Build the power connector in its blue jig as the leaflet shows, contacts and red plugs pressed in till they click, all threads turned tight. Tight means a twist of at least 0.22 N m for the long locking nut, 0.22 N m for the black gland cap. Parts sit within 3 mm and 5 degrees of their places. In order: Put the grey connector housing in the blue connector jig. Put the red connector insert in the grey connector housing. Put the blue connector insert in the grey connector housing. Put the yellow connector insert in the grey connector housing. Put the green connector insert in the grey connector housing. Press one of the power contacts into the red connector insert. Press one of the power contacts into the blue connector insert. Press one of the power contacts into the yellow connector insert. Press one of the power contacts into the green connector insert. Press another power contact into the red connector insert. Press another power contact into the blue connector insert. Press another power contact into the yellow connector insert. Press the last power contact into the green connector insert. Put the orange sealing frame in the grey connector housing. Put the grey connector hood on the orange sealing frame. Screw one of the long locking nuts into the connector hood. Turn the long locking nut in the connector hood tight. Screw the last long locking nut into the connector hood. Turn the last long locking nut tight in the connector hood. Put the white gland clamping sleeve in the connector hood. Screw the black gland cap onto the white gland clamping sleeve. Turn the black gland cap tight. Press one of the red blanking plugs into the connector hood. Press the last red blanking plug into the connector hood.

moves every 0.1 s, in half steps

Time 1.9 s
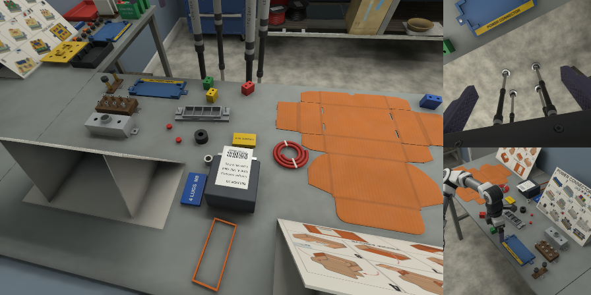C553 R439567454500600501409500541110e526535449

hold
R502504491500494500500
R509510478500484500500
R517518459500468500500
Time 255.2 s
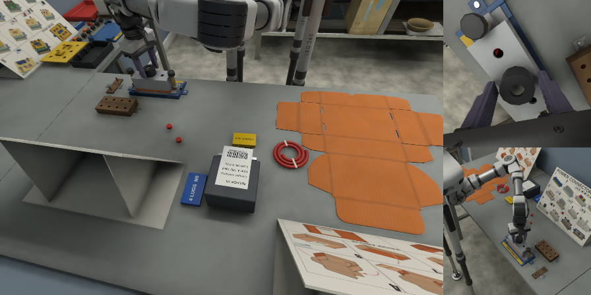C553 R433608420500600500457500410054e502545362

R500500500500374500500e500502500
R500500500500374500500
R499500499500374500500e499504499
R500500500500374500500e500500500
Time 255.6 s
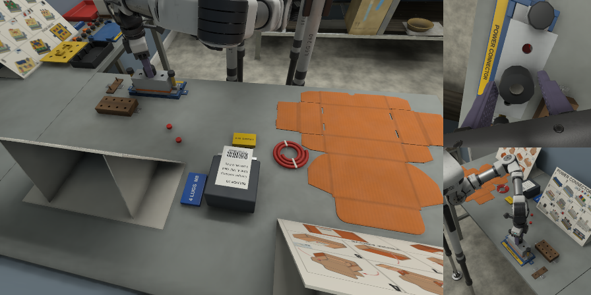C553 R433608420500600500543500410054e502544362

R501502501500378500500e501496501
R500500500500398500500e499506499
R500498500500424500460
R500500500500458500460e499506499
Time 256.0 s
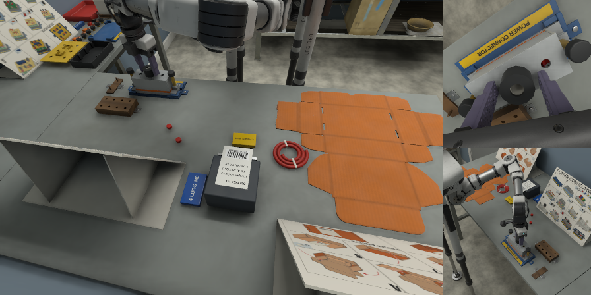C553 R433608420500600500589500454054e502545362

R500500500500484500460
hold
R500500500500502500460
hold
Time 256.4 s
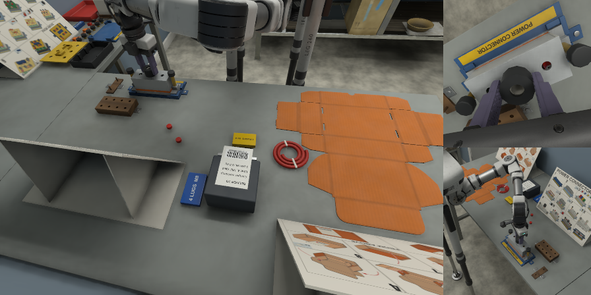C553 R433608420500600500590500456040e502545362

hold
hold
R500500500500526500500
R499500499500558500500
R499500499500590500500
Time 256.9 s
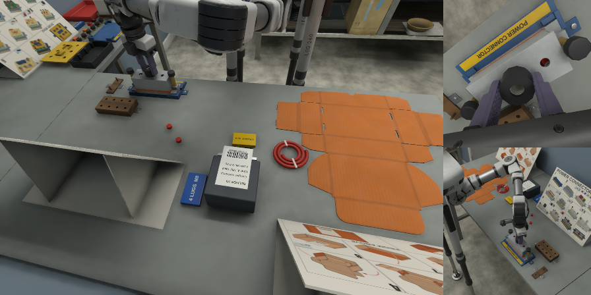C553 R433608420500600500580500440040e502547361

R499500499499612501500
R499500499499624501500
R499500499499628501500
R499500499499626501500e491538495
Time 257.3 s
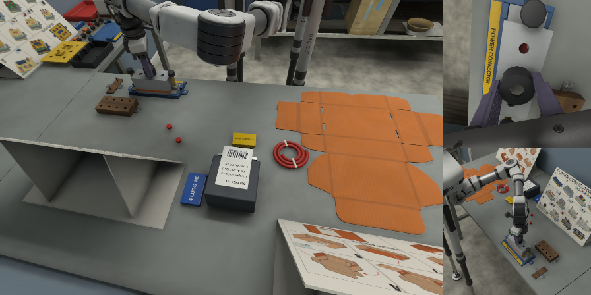C553 R433609420500600500511500401040e501553360

R499500499499626501500
R499500499500626503500
R499498499500628503500
R499498499500628503500
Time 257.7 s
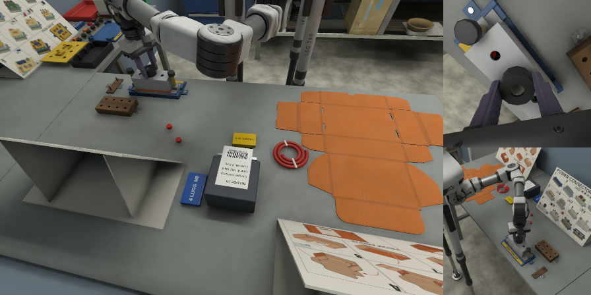C553 R433609420501600500430500429040e499559359

R499498499500628503500
R499498499500626503500
R499498499500626503500e494526500
R497498500499628501500e501500499
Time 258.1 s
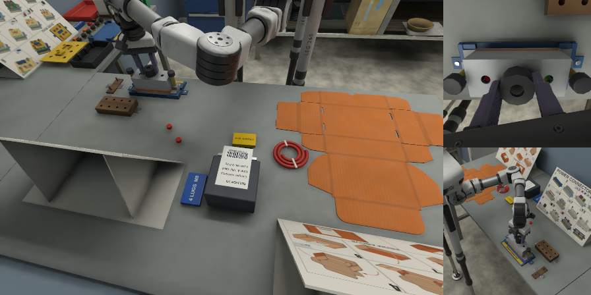C553 R433609420501600500400501510040e498564359

R497498500499628501500e504488498
R499498499499628501500
R499498499500626503500
R500498500500626500500e501502499
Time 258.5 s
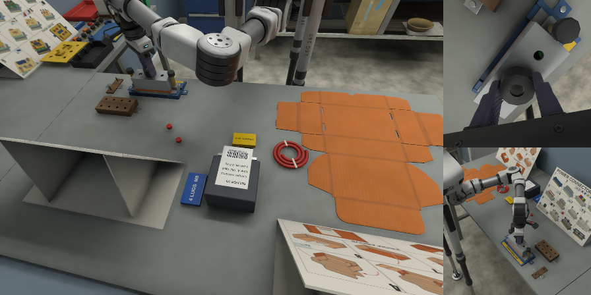C553 R433609420500600500444500583040e498564359

R500500500499626501500e501486501
R500500500499612501500
R500500500499590501500
R501500499499552499500
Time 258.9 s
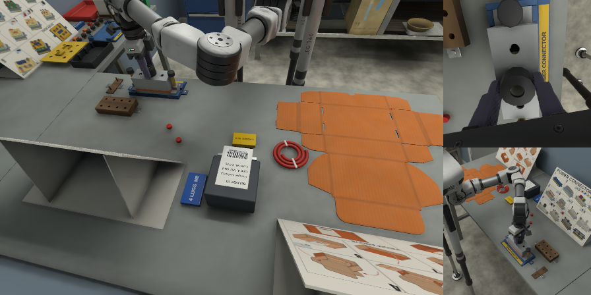C553 R432609420499600501513500599042e499564359

hold
R501500499499508499500
hold
R501500499500506500513
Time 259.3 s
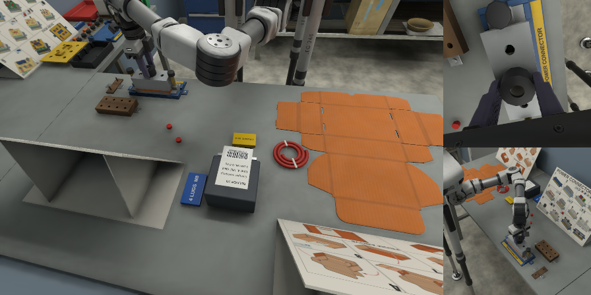C553 R432609420500600500521500598041e498564359

hold
hold
hold
hold
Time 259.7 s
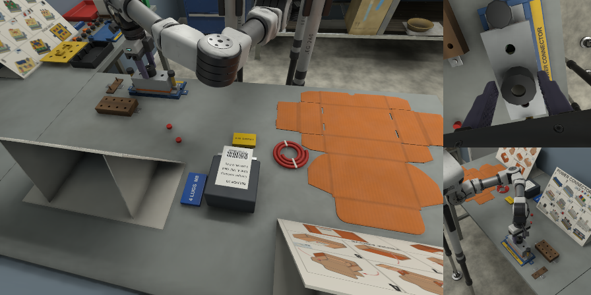C553 R433609420500600501523500597054e499564359

hold
R500498500
R500482500
R501464499500500500484
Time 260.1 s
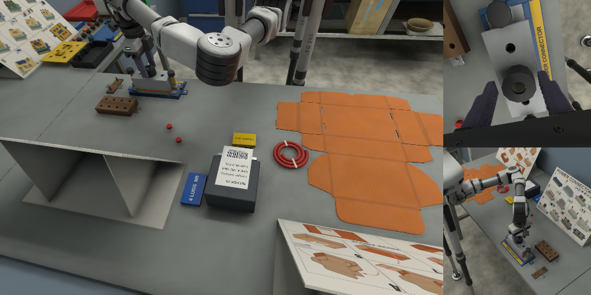C553 R433606420500600500524500597054e499563359

R505458494500498500500
R509462484500494500500
R516478466500492500500
R524490449500488500500e548490479
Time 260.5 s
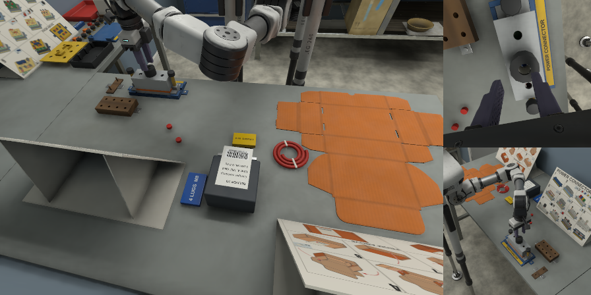C553 R435600415500600500520500598038e502560358

R536500425499482499500e579468471
R547500405499476499500e599470467
R554500390500474500500e610490466
R557500385500472500500
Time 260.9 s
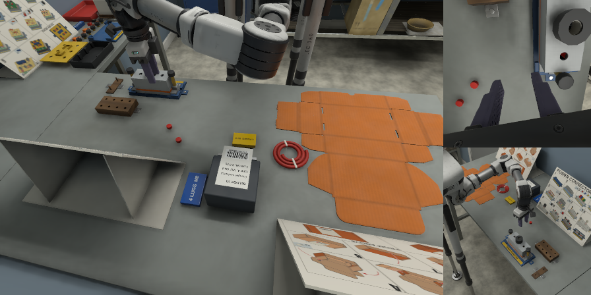C553 R445600396500600500503500600038e520556352

R558500380500470500500
R556500382500470500500
R555500386500472500500
R552502393499476499500
